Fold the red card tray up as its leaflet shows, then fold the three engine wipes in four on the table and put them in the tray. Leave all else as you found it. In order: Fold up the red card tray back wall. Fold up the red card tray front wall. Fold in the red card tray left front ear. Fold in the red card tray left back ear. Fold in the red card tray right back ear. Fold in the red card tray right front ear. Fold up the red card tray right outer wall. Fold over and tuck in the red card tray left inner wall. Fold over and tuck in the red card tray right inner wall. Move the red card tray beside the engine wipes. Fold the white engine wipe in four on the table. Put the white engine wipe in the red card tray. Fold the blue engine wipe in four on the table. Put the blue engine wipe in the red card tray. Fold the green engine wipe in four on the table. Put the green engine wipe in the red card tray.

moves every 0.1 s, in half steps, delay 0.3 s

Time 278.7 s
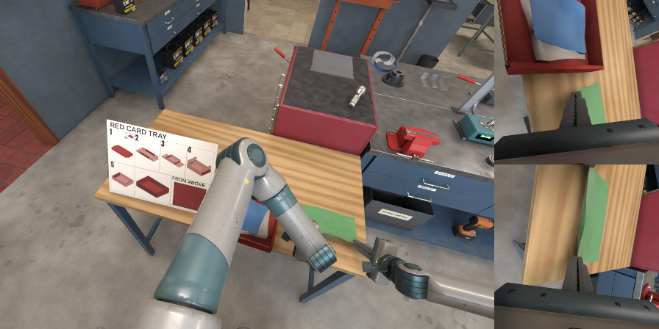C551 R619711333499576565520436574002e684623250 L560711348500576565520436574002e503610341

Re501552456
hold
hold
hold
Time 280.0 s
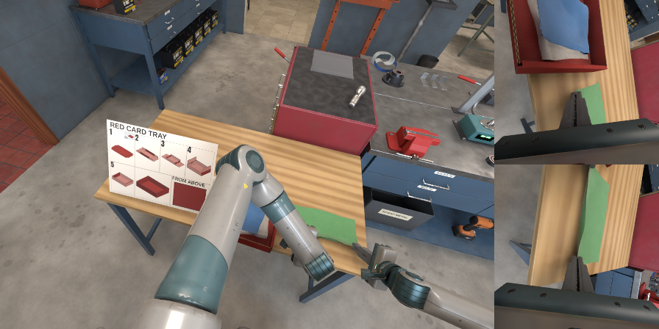C551 R618712331499574568520434572002e685640239 L559712346500573568520433572002e502614341

hold
R498496499500500500512 L499496502500500500512
R500492504 L500492504
R499492506497500501513 L500490509498500499522
R500490509 L500492509
R498494499493500501500 L496494498493500501503
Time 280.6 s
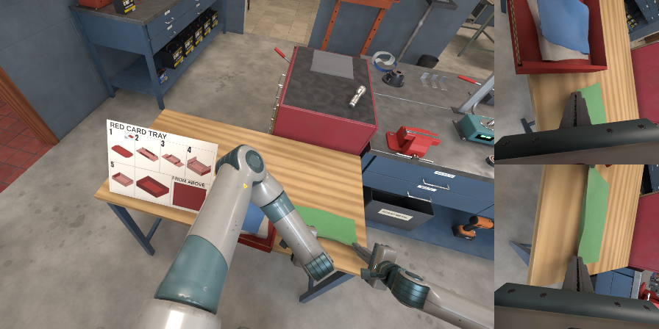C551 R618712332499573568520434572014e685640239 L559712347500573568520433572012e502613341

R494490484488500501500 L494490484488500503500
R490480469483500503503 L489482466480500504500
R486470454478500505500 L486470454477500507500
R486462460474496503500 L488464455477496502503
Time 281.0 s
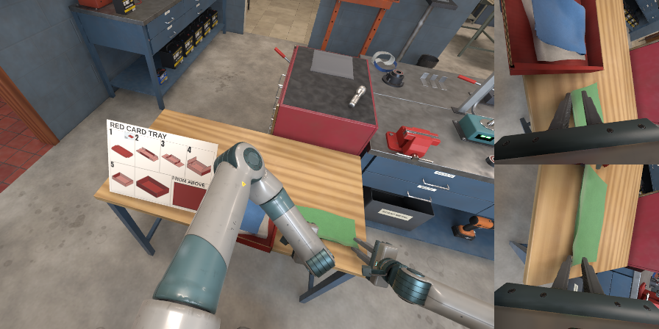C551 R618711332499575566520436574025e685638240 L559711348500575566520435573026e501612341

R485466484473486496500 L500468467481486493500
R486472511474476490504 L510476483486478482500
R485478528475468484500 L517482492490472475500
R486478533475466482500 L520484496490470473504e479510503
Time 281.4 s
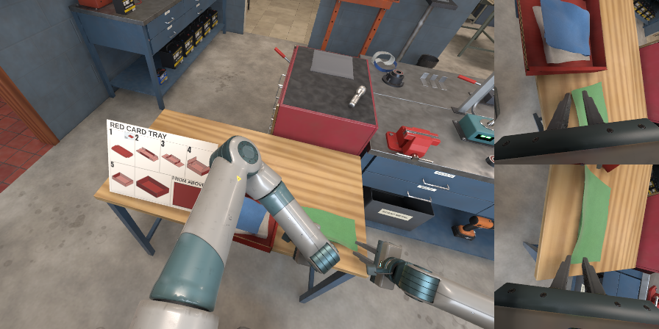C551 R617706326497583556520446582028e687631242 L558706341497583556521445581029e497607342

R486478533475466482500 L520484496491470472500e479508503
R487478532475466482503 L520484494493470472500e481514502
R489478532475466482500 L519484491493470472500e479514503
R488476534475466482500 L520484494492470474503e481516502
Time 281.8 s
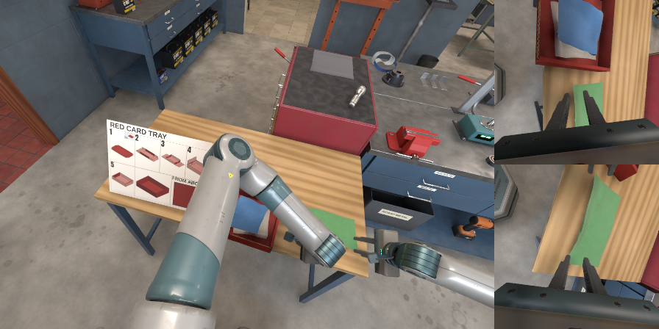C551 R615703331495591542500458591032e683622254 L561703340500586550500450586033e494608343

R488476534477466483500 L520484496490470473500
R488476534477466483504 L522484495492470474500
R486480533478464485500 L522486495493470472500
R483486532478464490503 L524490496494470475505
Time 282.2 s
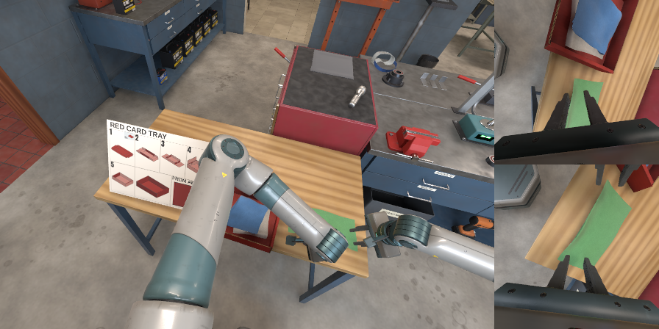C551 R613699336498596527478473594035e676615266 L565700339505588547476456586036e490610343

R478494532480462495500 L525496499493468477500
R474502532480460500503 L529500500494466480503
R471508533482460505500 L530506501493464481500
R471510533483460508503 L530506501492464483503
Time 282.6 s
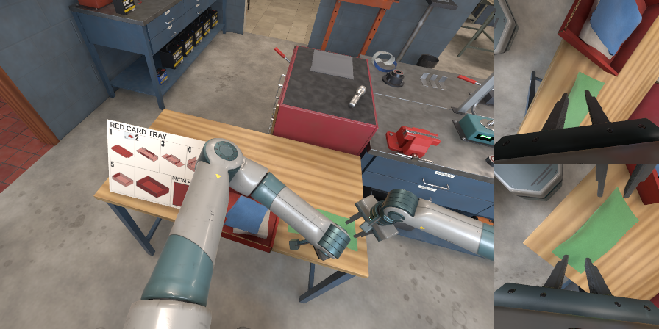C551 R611696342501599514456488589042e668611276 L569698338510589544455465582041e489614343

R471512533483460508500 L530508501494464484500
R469512532484458506503 L530508501494464484503
R469512532484458506500 L530508501495464482500e524526491
R471512533484460506503 L530508503495462482504
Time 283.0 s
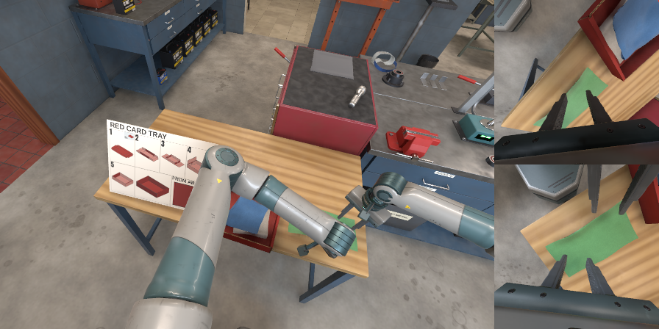C551 R606698348496600502436496577048e660613283 L574699339511590542435474571047e492620342

R471512533483460508500 L530508501495462482500
R472512531483460508503 L530508501492464483503
R472510531483458508500 L530508501492464483500
R472510531484460506503 L530508501492464483503
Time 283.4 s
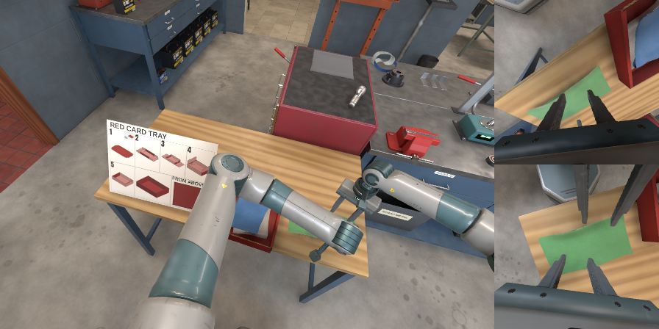C551 R602700354493599490420500559054e649616291 L580701339510590542418484555054e496625340

R472510531484460506500 L531508499495464482500
R476510527486464507500 L527506499496468485500
R484504515 L517504501498480490500
R493500506 L507500499
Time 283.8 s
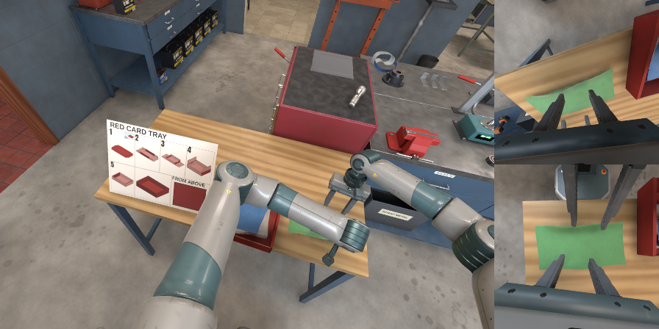C551 R597703360492597478408501538060e634619299 L585703340510591540407494537060e499631338

hold
R499498497501498498500
hold
hold
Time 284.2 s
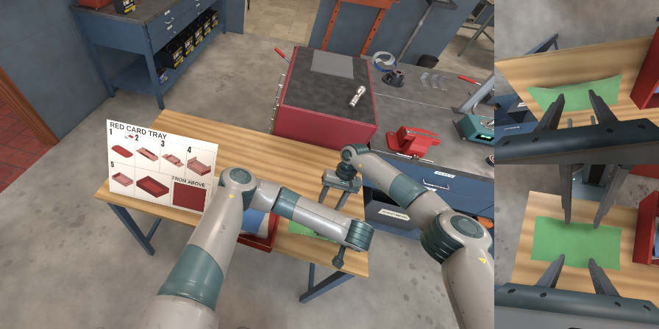C551 R594704363492596472403500526060e625621302 L588704340510591539403500525060e501633338

R500510500499496502500 L506514507499496497500
R502520501496494503500 L513530510499492497500
R501532498 L513542510e509524491
R500534496495498502500 L506542505e506520492
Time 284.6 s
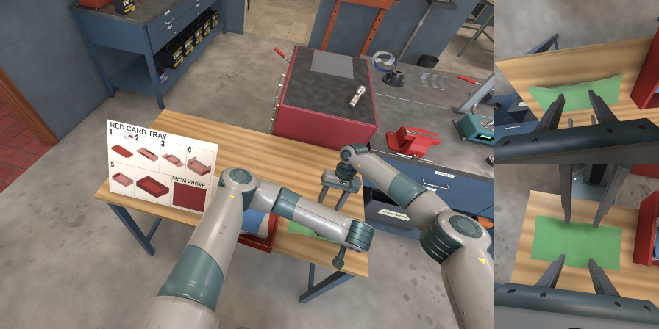C551 R594704363493596472403500525060e625621303 L588704340510591539403500526060e501633337

R498530490 L500530500498500499500
R497524488 L497520492496500500500
R495520487 L496510489493500501500
R497516488 L496506489491500500500
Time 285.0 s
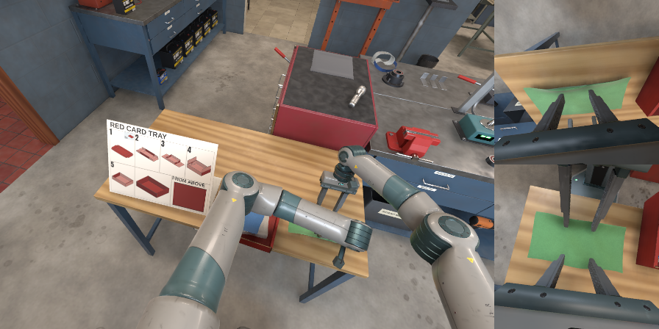C551 R595709363492595469403499523060e620625304 L590711342510591539402501522060e502637336

R497512492 L498506495493500501500
R498508495 L498508499493500501500
R499504497
hold
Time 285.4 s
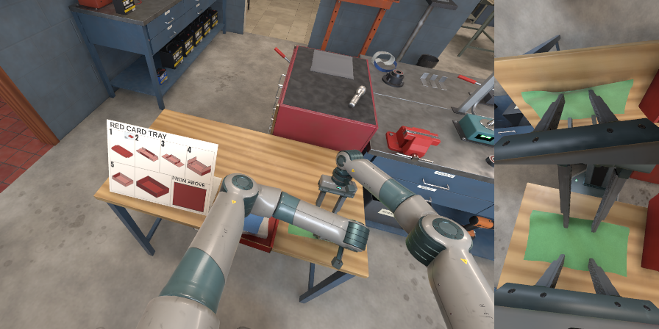C551 R594713362492595468403499523060e620627303 L590713340510593535403502522060e502638336

hold
hold
R499502497500500500490 L498504499500500500490
R499502497502500501490 L498504499500500500490
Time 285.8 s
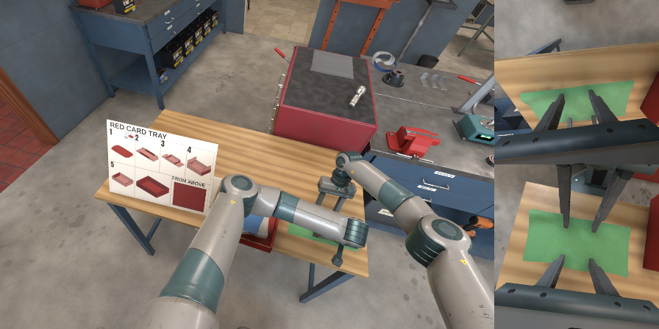C551 R594714362492595469403499523059e620627303 L590713340509594533402502522060e502638336

R497502496502500501497
L501502498500500500497
hold
R499502497499500502500
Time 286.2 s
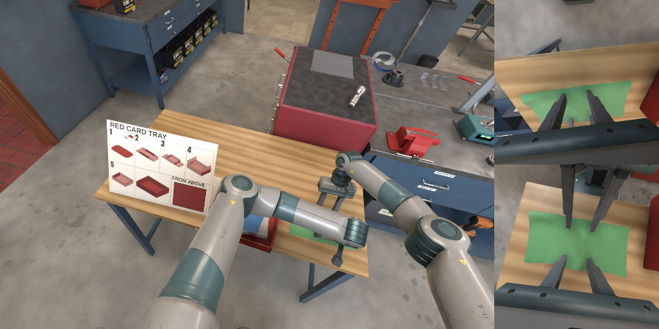C551 R594714362492595469403500523049e620627303 L590714341509594533402501522050e502638336

hold
R497502496499500502490 L499502497499500497490
hold
R499502497500500500497 L499502497501500498497
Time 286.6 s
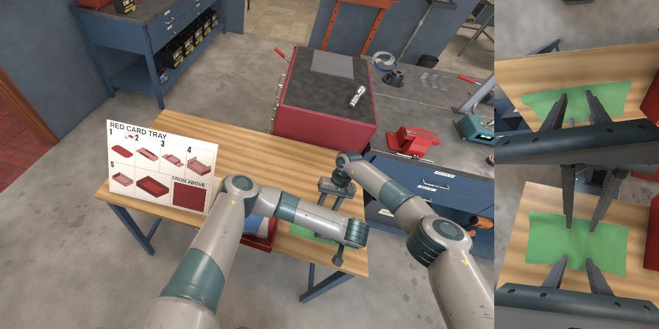C551 R594714362492595469403499523046e620627303 L590714341508594533402501522047e502638336

L501502498500500500500
hold
hold
hold
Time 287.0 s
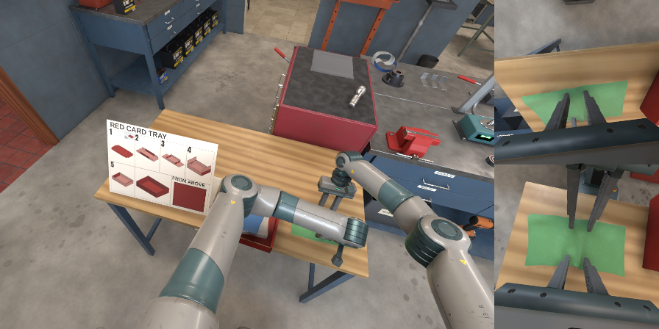C551 R594714362492595468403499523034e620627303 L590713341509594533402501522035e502638336

R499502497500500500490 L499502497500500500490
hold
L499502497500500500497
hold
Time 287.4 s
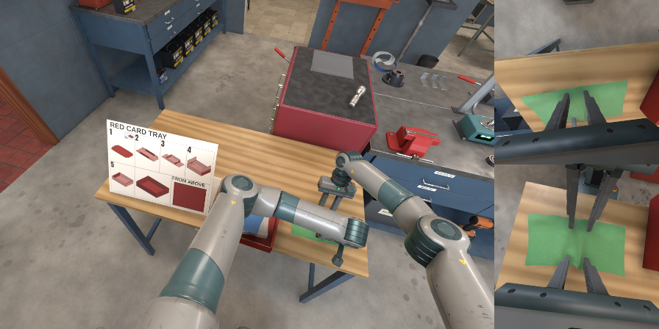C551 R594714362492594468403499523024e619627303 L590714341508594533402501522025e502638336

R500502496502500501490 L498504499498500499490
R500502496502500501490
R499502497502500501497 L499504497500500500497
hold
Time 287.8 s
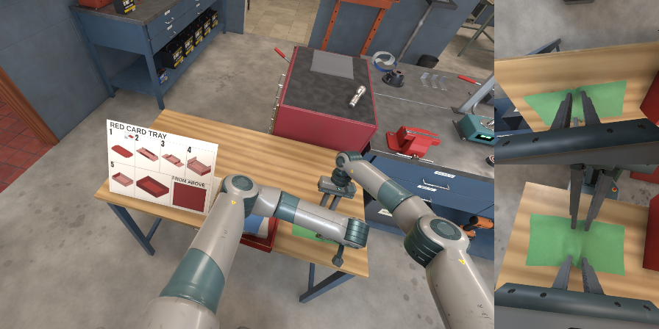C551 R594714362492594468403499523014e619627303 L590713341509594533402501522013e502638336

R499502497500500500500 L499504497
hold
hold
hold
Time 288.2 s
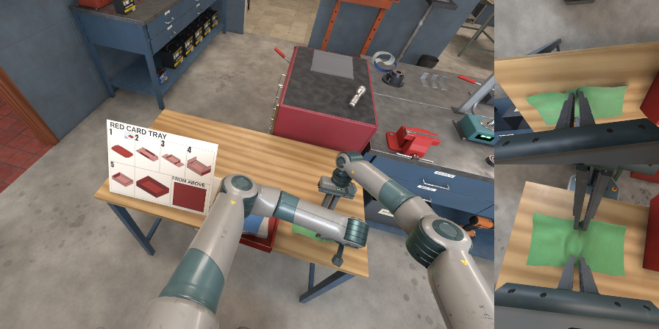C551 R594714362492595469403499523012e620627303 L590713341509594533402501522010e502638336

R497502496500500500494 L499504497498500499495
R497502496500500500494 L499504497498500499495
hold
L499502497500500500495
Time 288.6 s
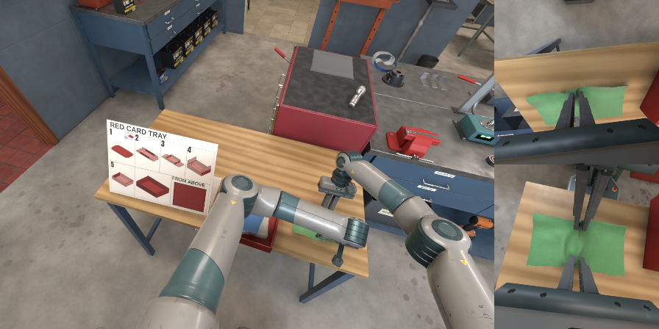C551 R594714362492595468403499523003e620627303 L590713341509594533402501522009e502638336

hold
hold
hold
hold
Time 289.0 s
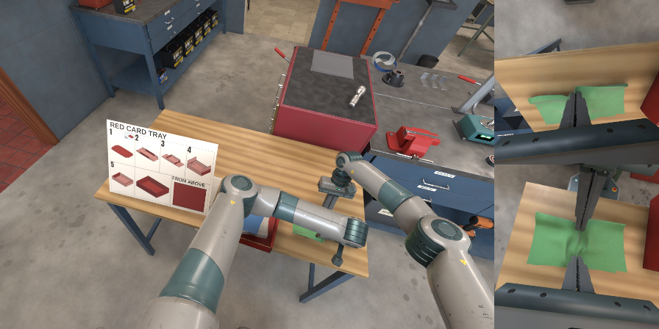C551 R594714362492594468403499523003e620627303 L590713341509594533402502522002e502638336

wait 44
R499502497502500501511 L499502497500500500512
hold
hold
R499502497500500500500
R499502497500500500512 L496502498500500500512
hold
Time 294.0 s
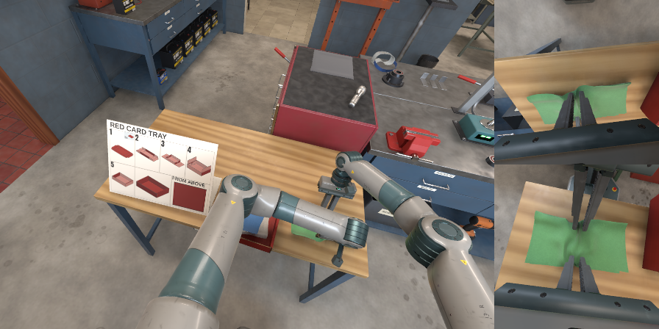C551 R594714362491595469403499523014e620627303 L590714341509594533402502522014e502638336

hold
hold
R502502496500500500512 L499502497499500502512
hold
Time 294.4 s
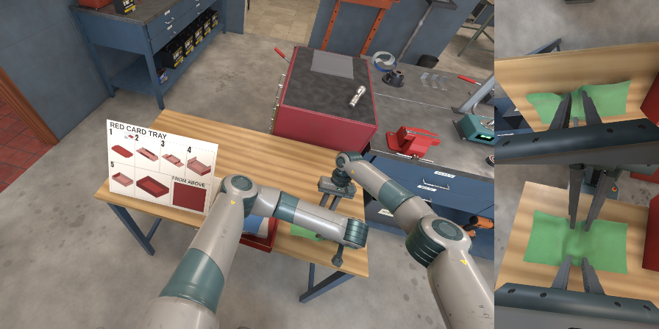C551 R594714362492595469403499522026e620627303 L590713341509594534402502522025e502638336

hold
hold
R499502497500500500513 L498502499500500500513
hold
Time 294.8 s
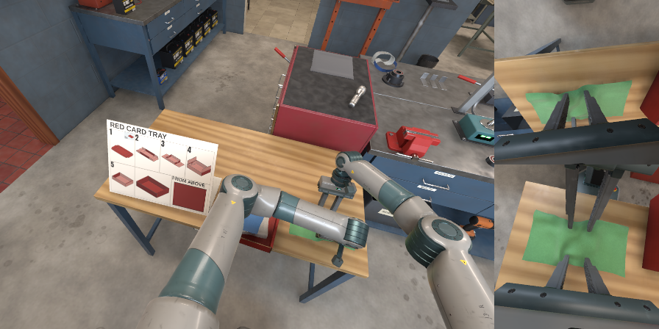C551 R594714362492595469403499522037e620627303 L590714340509594533402501522037e502638336

hold
hold
hold
hold
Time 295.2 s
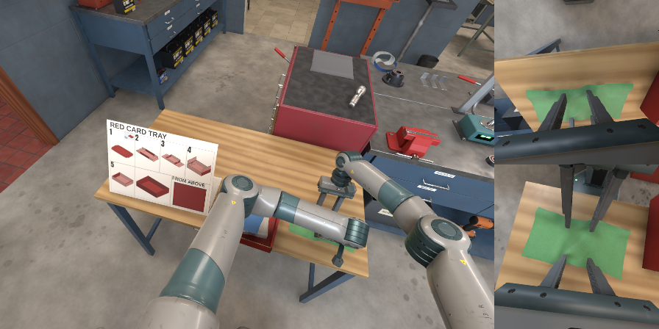C551 R594714362492595468403499523050e620627303 L590714340508594533403501522050e502638336

hold
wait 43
R500502496500500500510 L498502499500500500510
hold
hold
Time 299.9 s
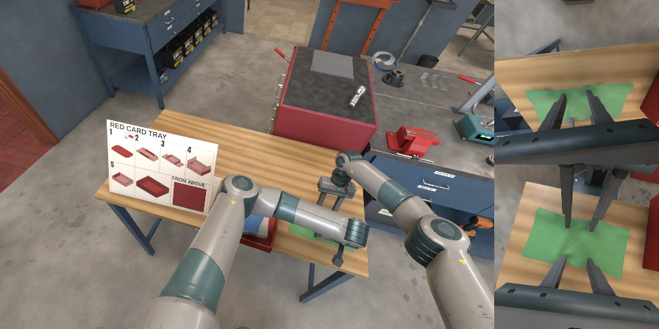C551 R594714362492595468403499523050e619627303 L590714340508594533403501522050e502638336

hold
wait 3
R499492497500502500497 L498494499501502498497
R500484496500504500495 L498488499503504499495
R499482488501510498500 L493486501505510503500
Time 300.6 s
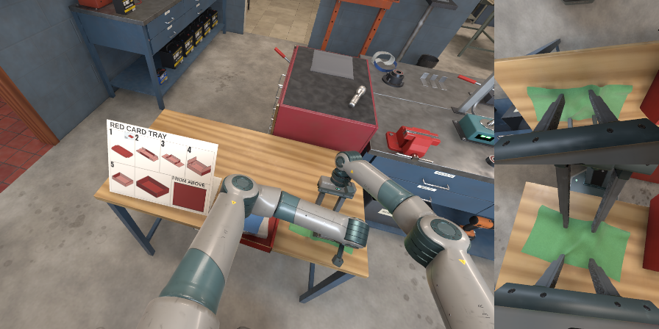C551 R594714362492595468403499523060e619627303 L590714341508594533403501522060e502638335

R500484482500516496497 L488488501507516503497
R502494477499520493500 L484494501508520506500
R501502478499520493500 L484502501508520506500
R501508485498514495500 L489506499506514505500
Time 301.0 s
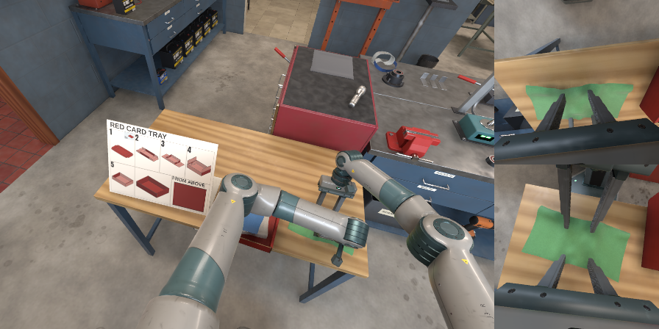C551 R594712362492595468403500525055e621626303 L590712341509594534403500525055e502637336

R500510491 L495508497
R498510495 L497508496
R499508497500502500500 L497508496
R499506497
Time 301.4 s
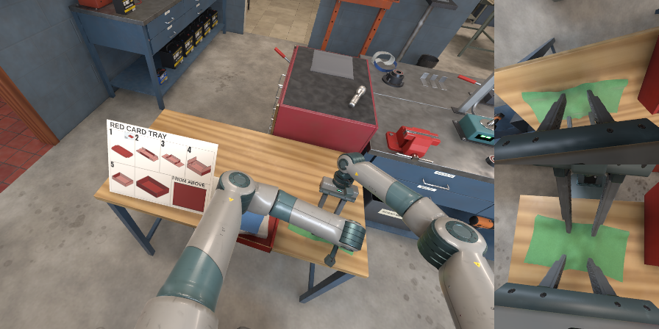C551 R595713358492595469407504536052e626626301 L587713341510592538407496535052e500636337

hold
R499504497
hold
hold
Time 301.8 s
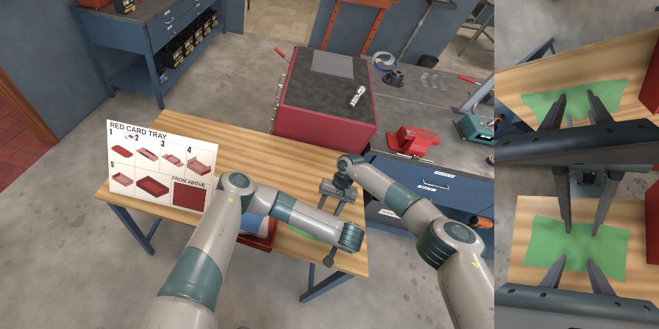C551 R595713358492595469407504537052e626627301 L587713341510592538407496536052e499636337

R499504497501500503500 L499506497497502496500e490502502
R499504497503500508500 L499504497497502492500e480502504
L498504499497502492500
hold
hold
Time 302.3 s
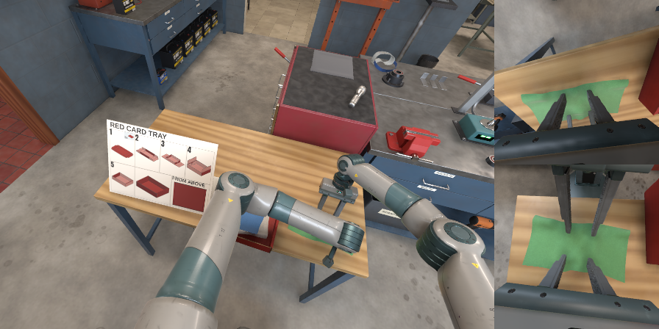C551 R594714358490595469407503537052e627627301 L587713341512592537407497536052e498636337

hold
R499502497500500500497 L499502497500500500497
hold
R499502497500500500497 L499502497500500500497
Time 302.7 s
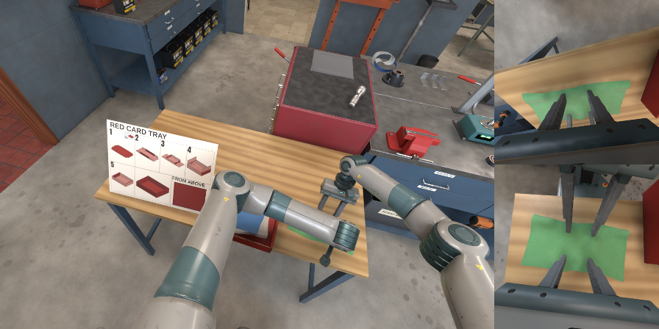C551 R594714358488595470407500537052e628627300 L587713341515592537407500537052e496636337

hold
R499502497500500500497 L498502499500500500497
hold
R499502497500500500497 L498502499500500500497
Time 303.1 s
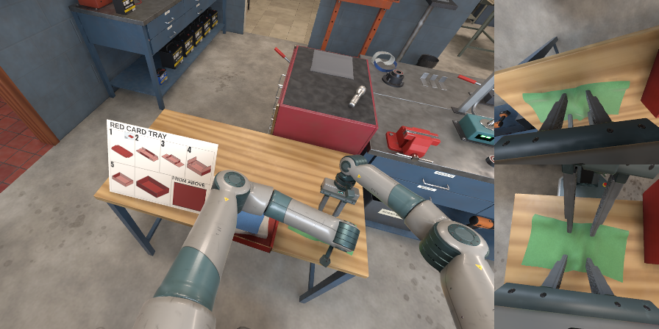C551 R594714358488595470407500537046e628627300 L587713341515592537407500537046e496636337

hold
R499502497500500500497 L499502497500500500497
hold
R499502497500500500497 L499502497498500499497
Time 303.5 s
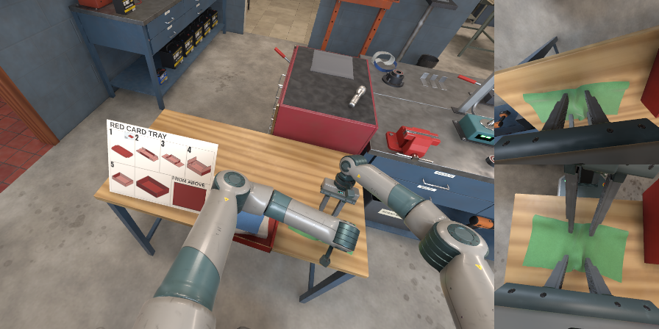C551 R594714358488595470407500537041e628627300 L587713341515592537407500537041e496636337

hold
R500502496500500500497 L498502499500500500497
hold
R500502496500500500497 L501502498500500500497
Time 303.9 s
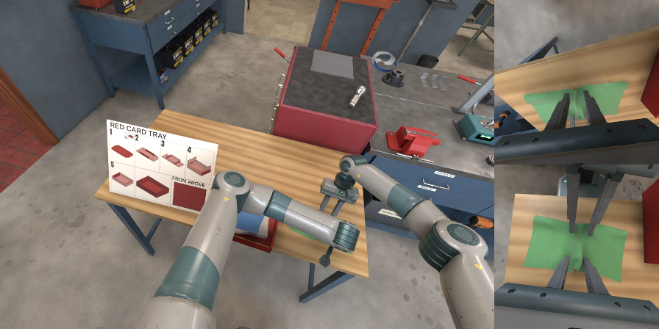C551 R594714358488595470407500537035e628627300 L587713341515592537407500537035e496637337

hold
R499502497500500500497 L501502498498500499497
hold
R499502497500500500497 L498502499500500500497
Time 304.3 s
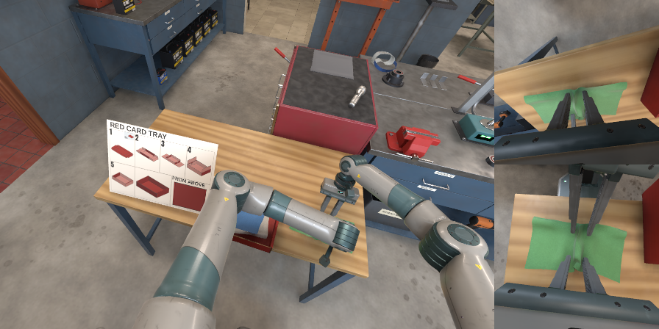C551 R594714358488595470407500537030e628627300 L587713341515592537407500537029e496637337

hold
R501502498500500500497 L499502497500500500497
hold
R502502496500500500497 L499502497500500500497
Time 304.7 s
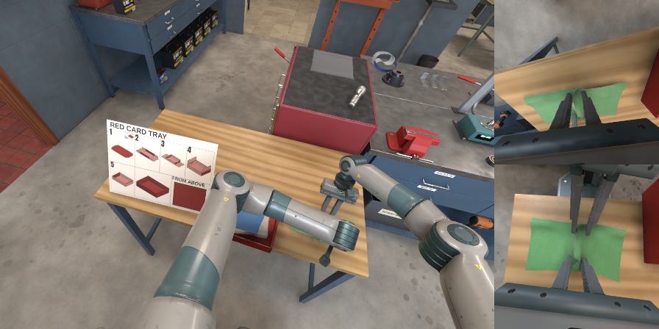C551 R594714358488595470407500537024e628627300 L587713341515592536407500537024e496637337

hold
R500502496500500500497 L499502497500500500497
hold
R499502497500500500497 L501502498500500500497
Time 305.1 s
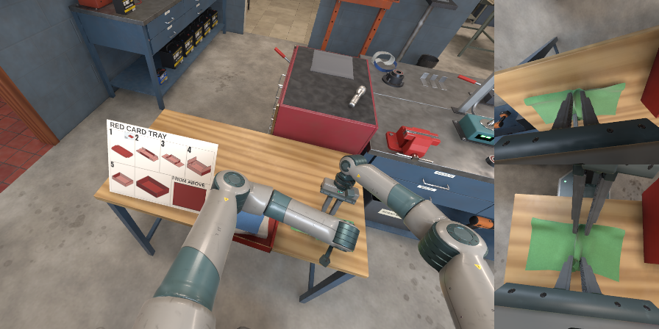C551 R594714358488594470407500537018e628627300 L587713341515592537407500537019e496637337

hold
R499502497502500501497 L501502498498500499497
L498502499
L498502499500500500497
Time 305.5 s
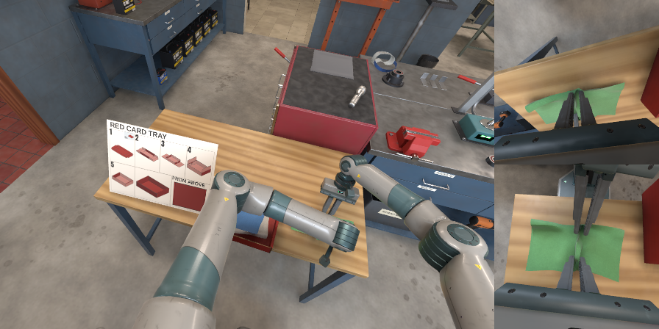C551 R594714358488594470407500537014e628627300 L587713341515592537407500537013e496637337

hold
L498502499500500500497
hold
hold
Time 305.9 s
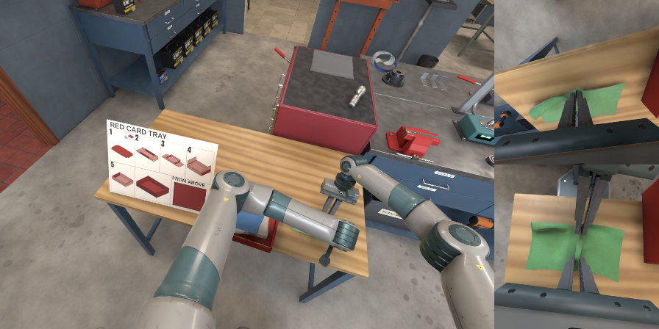C551 R594714358488595470407500537013e628627300 L587713341515592537407501537006e496637337

hold
hold
L498502499499498502508
hold
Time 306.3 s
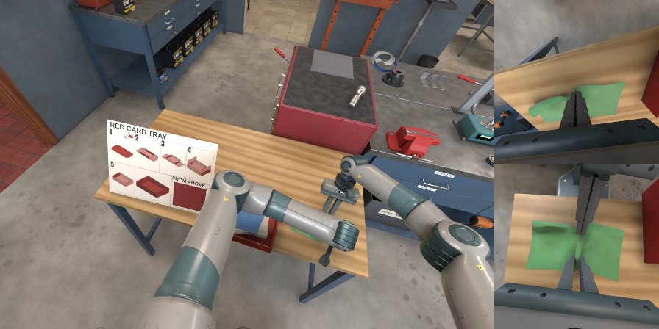C551 R594714358487595470407500537013e628627300 L587713341515592536407501537002e496637337

hold
L498502499500500500500
R499502497500500500495 L498502499500500500492
hold
R499502497501500498497
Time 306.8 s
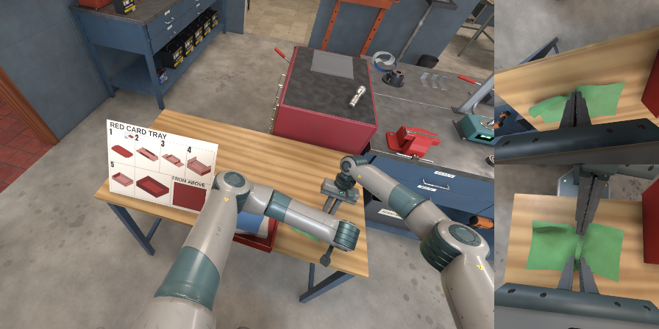C551 R594714358487595470407500537013e628627300 L587713341515592536407500537002e496637337

hold
hold
R501502498500500500500
R501502498500500500497
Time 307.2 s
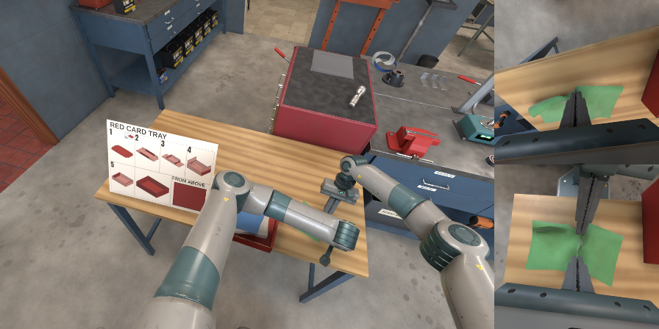C551 R594714358488595470407500537003e628627300 L587713341515592536407500537002e496637337

hold
hold
hold
R501490498 L497490496
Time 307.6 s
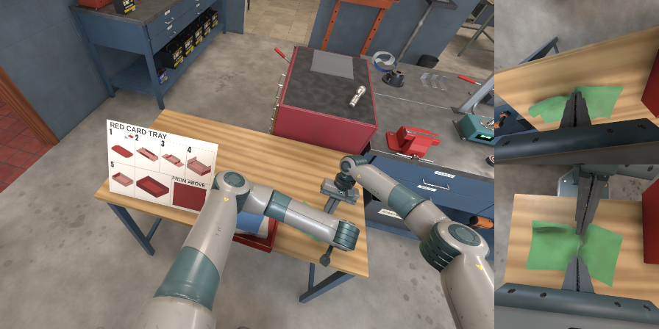C551 R594714358488595470407500537003e628627300 L587713341515592536407500537002e496637337

R501476498 L497476496
R502454496500506500500 L496454498500506500500
R504436497500512500500 L496436500500512500500e486456516
R505422498500522500500 L492424503500522500500
R509418500500530500500 L489420510500530500500
R508418506500536500500e527456495 L486420520499536502500
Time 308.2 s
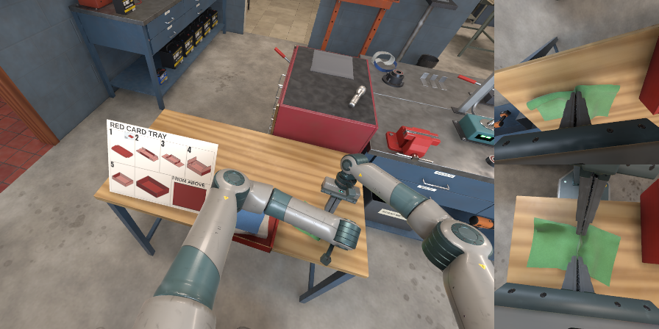C551 R595709358487595470408500539003e631624300 L587709341516592536408500539002e495633339

R508426511500538500500e523456493 L485426526499538502500
R505446509500528500500e509474500 L491448520500528500500
Re503490499 L493472510
hold
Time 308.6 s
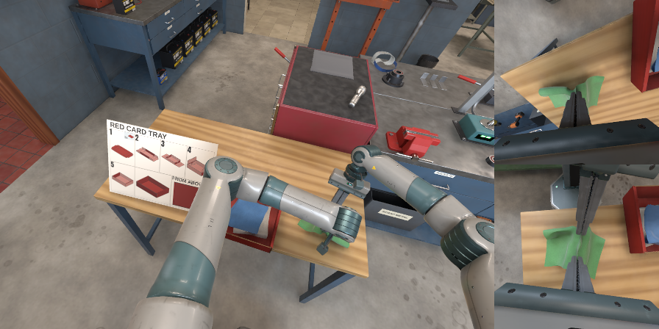C551 R596696359483595473416500554003e638616298 L585696344521592533416500554002e488622342

hold
hold
hold
hold
